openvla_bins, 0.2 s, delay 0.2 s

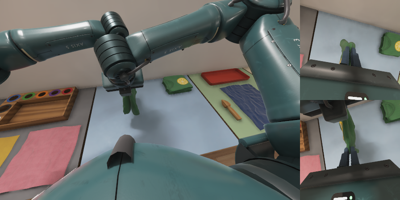R -89 -43 391, -12 17 98, 98 -15 15, 7. L -119 -142 479, -10 26 96, 98 -16 15, 7. Base. Head -12 48. Camera 508, 0 -67 -74

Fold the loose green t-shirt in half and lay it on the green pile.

128 128 128 128 128 128 14 128 128 128 128 128 128 13 129 123 127 128 128
